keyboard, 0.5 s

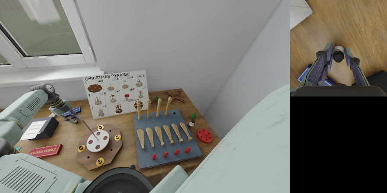R -482 562 371, 20 98 -8, -34 0 -94, 28. Base. Head -35 43. Camera 599, 0 68 73, 100 0 0

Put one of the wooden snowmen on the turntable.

> r2 x9
